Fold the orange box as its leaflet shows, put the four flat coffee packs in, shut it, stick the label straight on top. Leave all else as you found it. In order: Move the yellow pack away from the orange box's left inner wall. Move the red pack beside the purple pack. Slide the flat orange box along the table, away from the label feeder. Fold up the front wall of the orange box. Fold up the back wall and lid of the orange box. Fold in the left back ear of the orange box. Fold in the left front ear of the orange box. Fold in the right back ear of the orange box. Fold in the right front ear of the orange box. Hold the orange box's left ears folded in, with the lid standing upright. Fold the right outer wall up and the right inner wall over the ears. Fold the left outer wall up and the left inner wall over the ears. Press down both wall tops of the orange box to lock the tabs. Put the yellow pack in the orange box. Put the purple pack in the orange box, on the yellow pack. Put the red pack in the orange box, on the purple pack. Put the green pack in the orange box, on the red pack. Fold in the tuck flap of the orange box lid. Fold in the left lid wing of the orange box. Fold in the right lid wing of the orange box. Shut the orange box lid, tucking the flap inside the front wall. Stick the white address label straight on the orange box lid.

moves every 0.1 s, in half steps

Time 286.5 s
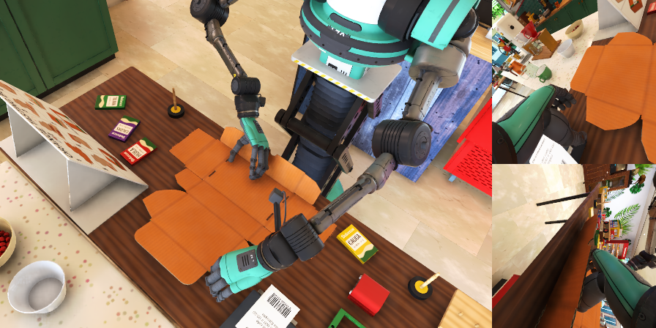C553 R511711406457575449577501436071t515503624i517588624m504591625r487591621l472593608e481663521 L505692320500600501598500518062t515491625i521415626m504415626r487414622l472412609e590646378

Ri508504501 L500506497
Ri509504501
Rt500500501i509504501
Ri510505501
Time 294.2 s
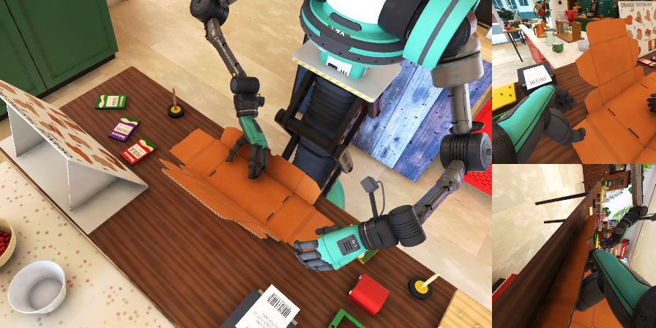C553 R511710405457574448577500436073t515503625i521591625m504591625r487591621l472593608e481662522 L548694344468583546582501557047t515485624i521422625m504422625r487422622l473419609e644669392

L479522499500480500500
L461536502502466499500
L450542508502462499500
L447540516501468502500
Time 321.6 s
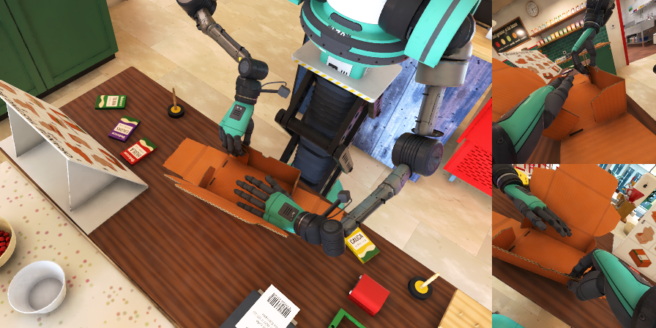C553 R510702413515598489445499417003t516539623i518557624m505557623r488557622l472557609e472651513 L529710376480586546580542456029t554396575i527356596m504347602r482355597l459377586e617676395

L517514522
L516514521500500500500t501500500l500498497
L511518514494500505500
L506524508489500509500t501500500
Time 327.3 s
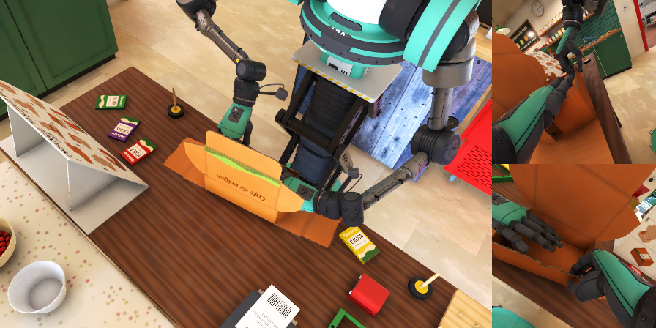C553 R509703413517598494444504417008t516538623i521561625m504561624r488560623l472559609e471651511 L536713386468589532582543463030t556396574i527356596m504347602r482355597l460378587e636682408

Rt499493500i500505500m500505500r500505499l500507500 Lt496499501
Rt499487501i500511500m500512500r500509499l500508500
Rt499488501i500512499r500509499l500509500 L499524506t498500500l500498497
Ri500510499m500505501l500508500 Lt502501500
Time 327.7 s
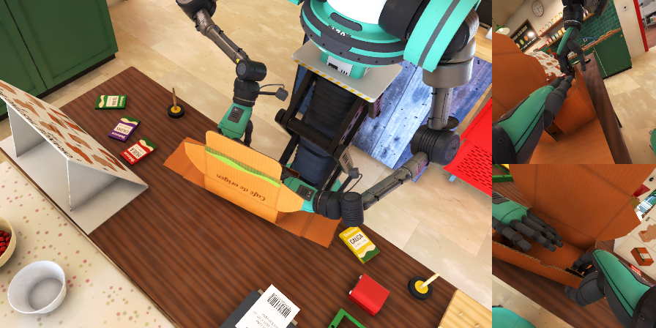C553 R509703413517598494444505417031t515526624i521573625m504572625r488570622l472569610e471651511 L536713386468589532582543463028t551395575i527356596m504347602r482355597l460378587e636682408

Rm500499501r500502500 Lt504502500
Rt500498500 Lt505502500
Lt504502500
Ri500496501 Lt505502500
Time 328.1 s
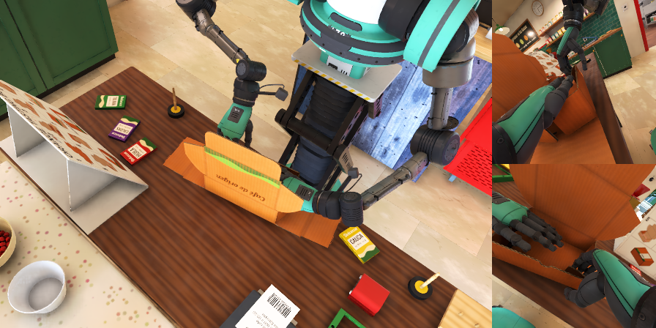C553 R509703413517598494444505417035t515524624i521577625m504571626r488570622l472572610e471651511 L536713386468589532583543463029t554396575i527356596m504347602r482355597l460378587e635682408

hold
Ri500496501 Lt505502500
Ri500497500
Ri500497500 Lt504501500
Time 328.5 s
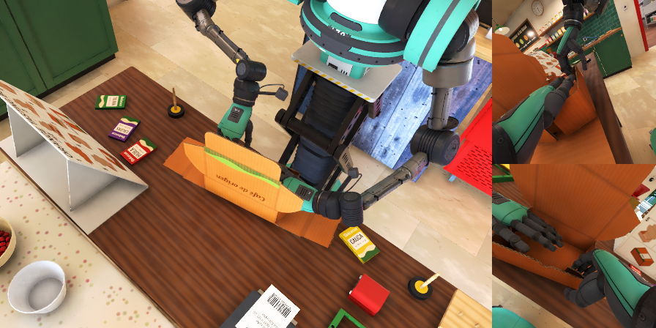C553 R509703413517598494444505417033t515524624i521573626m504570626r488570622l472572610e471651511 L536713386468589532583542463030t557397574i527356596m504347602r482355597l460378587e635682408

Lt504501500
Lt502501500
R496502498 Lt499500500
R495502496 Lt499500500
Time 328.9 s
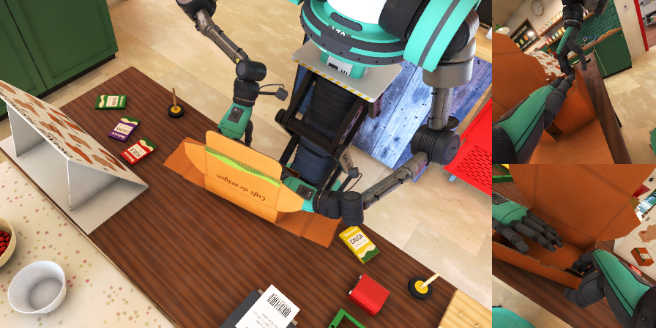C553 R509703413517598494444505417032t515524624i521572626m504570626r488570622l472572610e471651511 L536713386468589531583543463030t557397574i527356596m504347602r482355597l460378587e636682408

hold
hold
Ri500499499
Lt501501500
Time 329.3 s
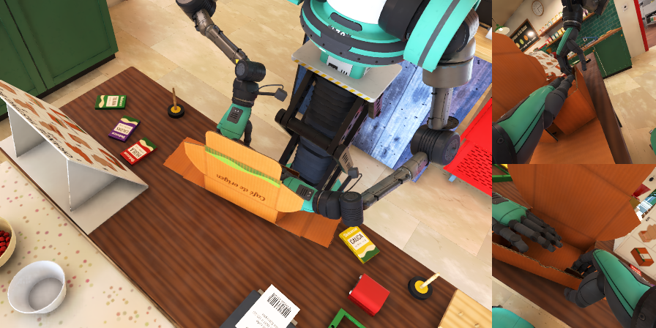C553 R509703413517598494444505417032t515524624i521571625m504570626r488570622l472572610e471651511 L536713386468589532583543463029t556396574i527356596m504347602r482355597l460378587e636682408

R497484500t500496501i499503500m500504500r500504500l500504500 Lt501501500
R494452499i499504500
R487430503500490503500t500494500i500507500m500505500r500506500l500505500 Lt505502501
R479430511497470510500t500494500i500508500m500506500r500506500l500506500
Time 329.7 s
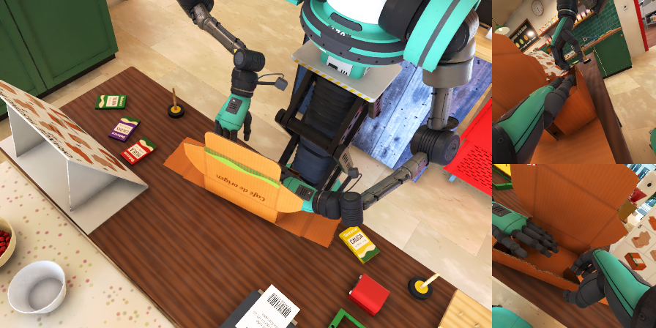C553 R508695413517598494446504416040t515520625i520576625m504574626r488575622l472577610e470648512 L536713386468589532583542463030t556396574i527356596m504347602r482355597l460378587e635682408

R469444519495454516500t500496500i501504500m500503500r500503500l500503500 Lt503501501
R464460522495444519500t500493500i500507500m500507500r500507500l500506500 Lt498499500
R463474524495440519500t501496500i500503500m500504500r500504500l500504500
R463478524493440520500t501492500i500508500m500508500r500508500l500508499 Lt498499500
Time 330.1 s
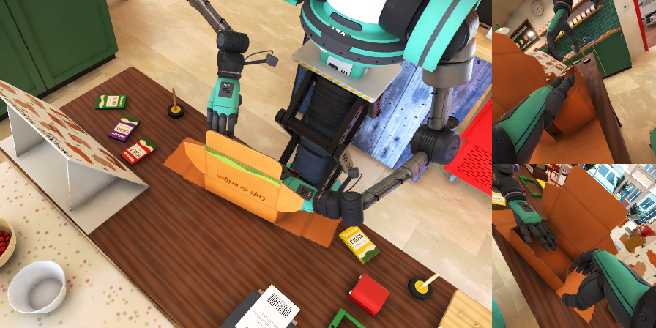C553 R501686418506600495479497402054t515513625i521583625m504581626r488582622l472584610e467637522 L536713386468589532582543463030t557396574i527356596m504347602r482355597l460378586e636682408

R469482519495450516500t500493500m500507500r500507500l500506499 Lt498500500l500498498
R482488509496472508500i500503500
hold
Lt500500501l499498498
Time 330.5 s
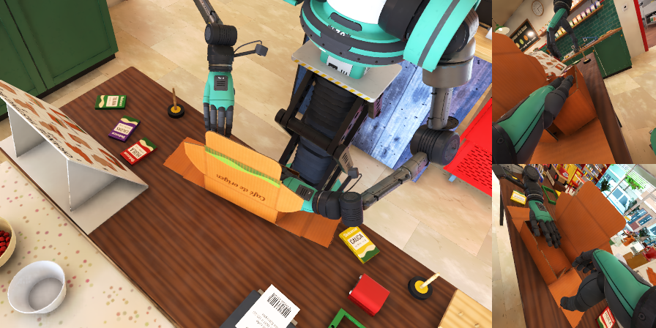C553 R497683420500600493502493400067t515506625i521588625m504588626r488588622l472589609e467632528 L536713386468589532583543463029t553395574i527356596m504347602r482355597l460376585e635682408

Lt503501501
Lt502501501
Rt500498500i499503500m500496499r500499500
Rt500493500i498508500m500481491r500487498l501495502 Lt502501500
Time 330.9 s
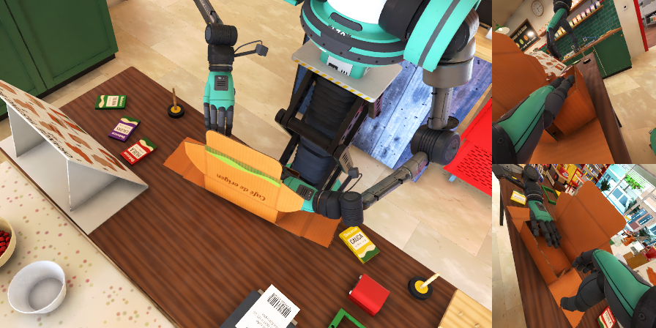C553 R497683420500600493502493400067t515505625i520589625m504585625r488588622l472589609e467632528 L536713386468589532583543463029t555396575i527356596m504347602r482355597l460376584e636682408

Rt500487500i496514500m501461471r501463482l504474500 Lt501501500
Rt500485499i495513499m502462456r502454458l507451481
Rt501489498i497509498r502469453l506456457
Rm500493478r501489467l502479454 Lt501500500
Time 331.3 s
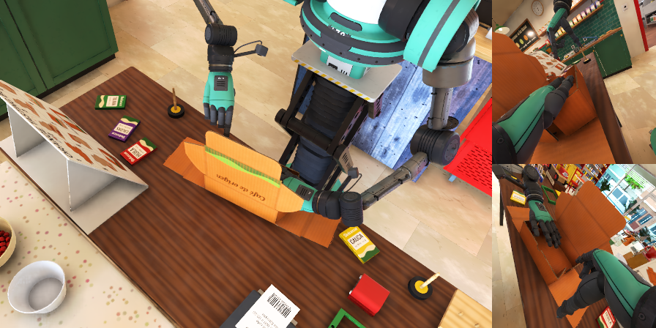C553 R497683420500600493502493400070t515489623i516605624m506544581r490540577l479537579e467632528 L536713386468589532583542463029t554396574i527356596m504347602r482355597l460376584e635682408

Rt500498499i499502499m501499491r501498487l500498470 Lt501500500
Rr500500497l500503491
R496502498500498500500t500507501i500498500r500500496l500501497 Lt502501500
R478506501500486500500t500512501i500494501
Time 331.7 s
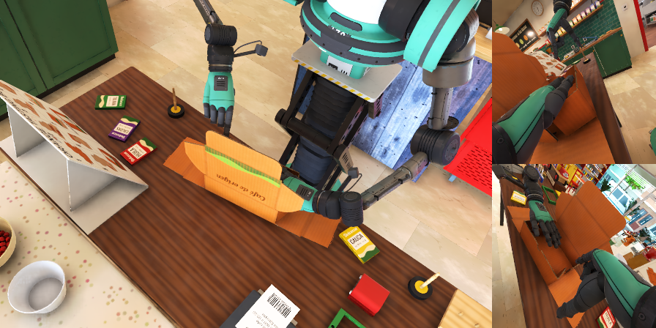C553 R496684420500600493503493400065t515492624i515601625m506543575r490540568l478540561e467632528 L536713386468589532583542463029t554396574i527356596m504347602r482355597l460376584e636682408

R457512503499470498500t500515500i500490501
R442514504496462498500t500513494i500491500 Ll500499499
R440512503493460498500t500513487 Lt501500500
R440512503493458498500t501511484i500493491
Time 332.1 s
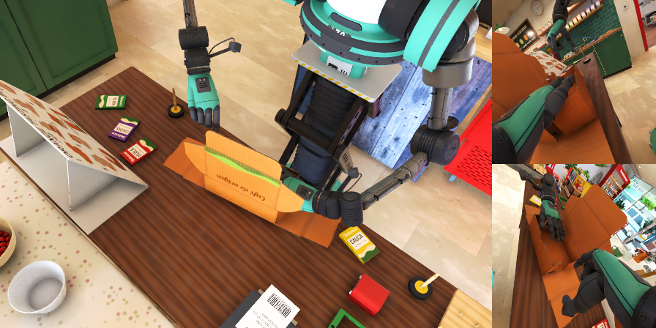C553 R487686421503600492525491404043t515509618i515590626m506543575r490540567l478540560e468630531 L536713386468589532583542463029t555396574i527356596m504347602r482355597l460376584e635682408

R440512503495458496500t501510488i500491485 Lt501501501
R441514502495458496500t501512494i501490483 Lt501501501
R441514502496460498500t501510498i501490489e493510475
R441514502494458499500t501510500i501489496
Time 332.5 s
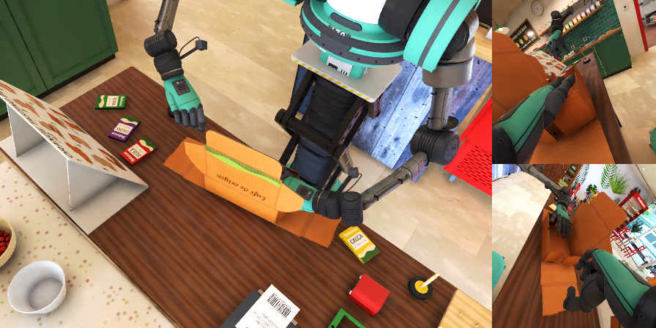C553 R474689423508599490554487417021t517524607i516575608m506543575r490540567l478540560e467632528 L536713386468589532583542463030t556396575i527356596m504347602r482355597l460375583e636682408

R441514502494458499500i501490499
R444522503495462496500t499499500i500499500r500500499
R448530502496468498500t500503497i501493497m500500497r500500497l501500498
R460540500497476500500t500495499i501496500m500500499r500500499l501500500
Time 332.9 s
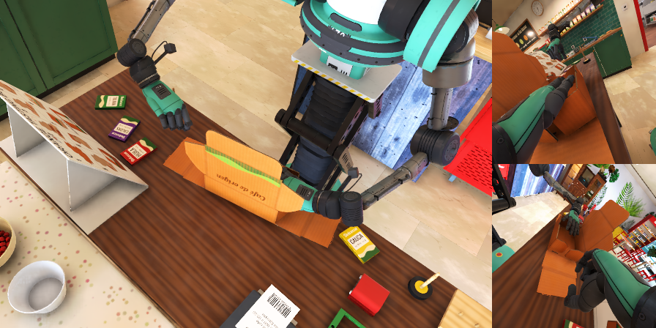C553 R464694424513599489573483434012t517528606i517567606m506543573r490540565l479540559e466636520 L536713386468589532583542463030t556396575i527356596m504347602r482355597l460375583e636682408

R470548497498484501500t501501500
R479556496500492500500t500502500i500498500l500499500
R484558495t501513496i502490495m500500498r500501498l500500498 Lt501500500
R486558495t500501500i500500501m500500501r500500501l500499500
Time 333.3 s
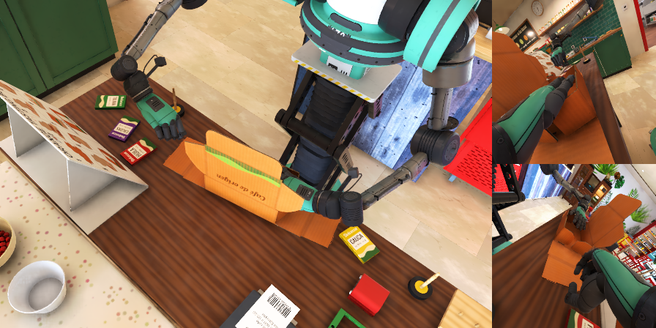C553 R460703423514598489577483438007t517531605i518562606m506543573r490540565l479539559e467641513 L536713386468589532583542463030t556396575i527356596m504347602r482355597l460375583e636682408

R489556496t500498501r500500501l500500501
R492538496 Lt502501500
R495516496t500498501 Lt501500500
Lt499500500
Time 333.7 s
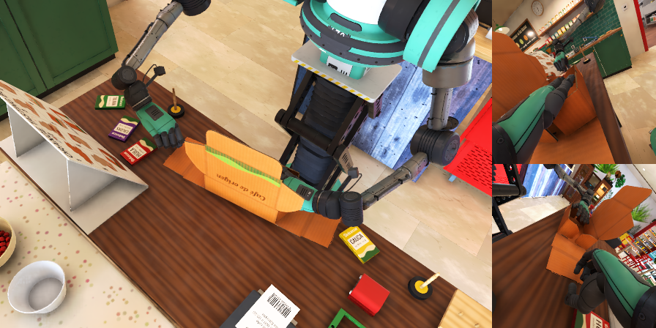C553 R459711423513599490577483438010t517529606i518565608m506543574r490540566l478539560e468644511 L536713386468589532583542463030t558397574i527356596m504347602r482355597l460375583e636682408

hold
R499502498
Lt499499500
R499508498
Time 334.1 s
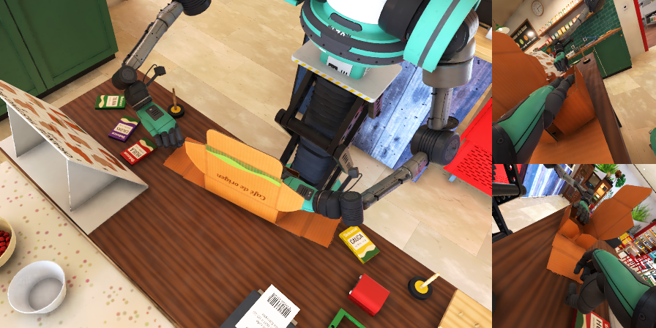C553 R459711423513599490577483438010t517529606i518565608m506543574r490540566l478539560e468644511 L536713386468589532583543463029t555396574i527356596m504347602r482355597l460375583e636682408

R500518497 Lt501500500
R503528498e502504493 Lt500501500
R503532498 Lt501501500
R505526494 Lt500501500
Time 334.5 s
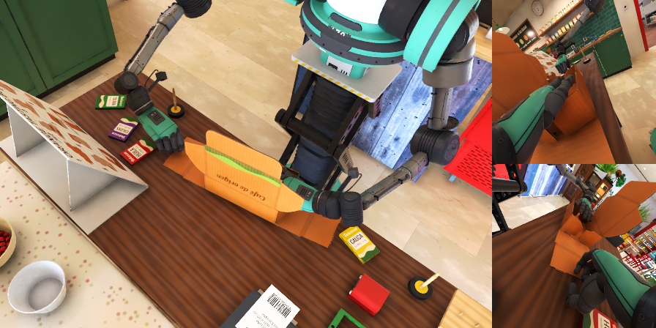C553 R459716423513599490577483438010t517529606i518565608m506543574r490540566l478539560e469645509 L536713386468589532583542463029t554395573i527356596m504347602r482355597l460375583e635682408

R513518490
R523510487500500500500 Lt503501501
R526510485t500500501 Lt505502501
R526510485 Lt503501501
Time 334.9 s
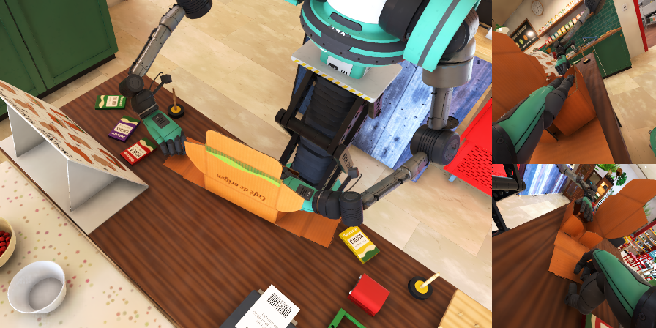C553 R462716421512599490577484438010t517529606i518565608m506543574r490540566l478539560e469646509 L536713386468589532583542463029t556396574i527356596m504347602r482355597l460375583e635682408

R526510485 Lt500500501
R523510487
Rt501500501
hold
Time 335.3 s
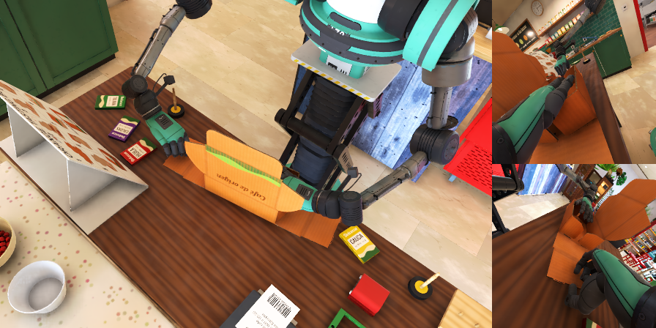C553 R464716420512599489576484438011t516528606i518565608m506543574r490540566l478539560e469646509 L536713386468589532583542463029t556396574i527356596m504347602r482355597l460375583e635682408

Rt502501501
hold
hold
R511502494499500496500t503503500
R508490497497500492500
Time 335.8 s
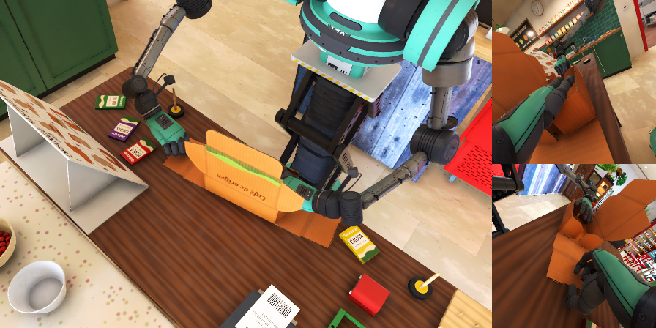C553 R465715420512599489576484438012t516527607i518565608m506543574r490540566l478539560e469646509 L536713386468589532583542463029t556396574i527356596m504347602r482355597l460375583e635682408

R506480495496500491500
R505472496493500490500t503505499
R508470494493500490500t502506498
R509472496493500490500t501504498i500497500
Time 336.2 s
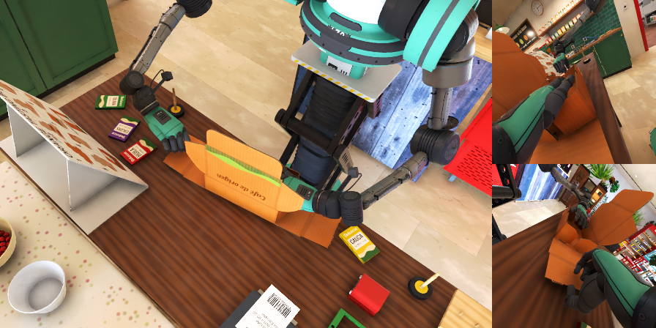C553 R465711419518597485575477439013t518526608i518565608m506543574r490540566l478539560e469646511 L536713386468589532583542463029t556396574i527356596m504347602r482355597l460375583e636682408

Rt500507497i500496498m500500499r500500499l501500499
R503496498498500497500t500507497i500496498m500500497r500500498l501500498
R500502500r500500497l501500497
R497502500m500500497
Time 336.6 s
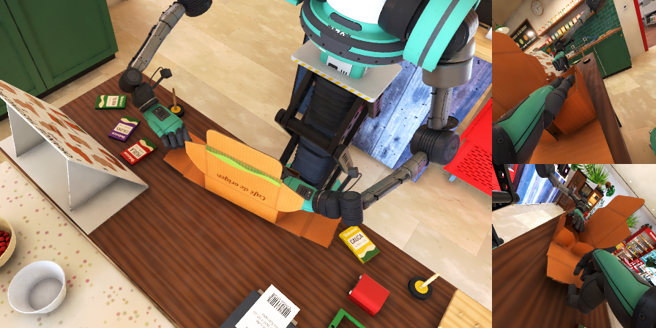C553 R465709420521596483575473439009t517528606i518561607m506543572r490540564l479539558e469646512 L536713386468589532583542463029t556396574i527356596m504347602r482355597l460375583e636682408

R497502500r500501498l500501498 Lt499500500
R497502500t501504499i500498500
hold
R499500498t501504499i500498500
